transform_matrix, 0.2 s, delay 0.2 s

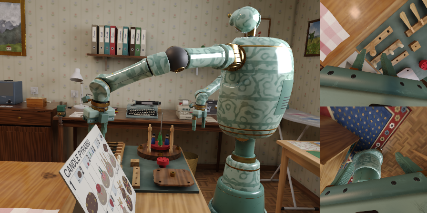R 370 -173 86, 0 1 -100, 0 -100 -1, 110. L 328 703 190, 17 -3 -98, -19 -98 0, 40. Base. Camera -486 1351 483, 61 -78 -15, -78 -62 5
right matrix: 1.000 -0.003 0.004 0.370 -0.003 -1.000 0.006 -0.173 0.004 -0.006 -1.000 0.086; gripper: 0.110
left matrix: 0.967 -0.188 0.171 0.328 -0.185 -0.982 -0.033 0.703 0.174 0.001 -0.985 0.190; gripper: 0.040
base: 0.000 0.000 0.000

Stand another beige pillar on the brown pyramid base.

right matrix: 1.000 -0.003 0.002 0.370 -0.003 -1.000 0.005 -0.173 0.002 -0.005 -1.000 0.086
left matrix: 0.968 -0.187 0.169 0.329 -0.184 -0.982 -0.031 0.704 0.171 -0.001 -0.985 0.150; gripper: 0.030
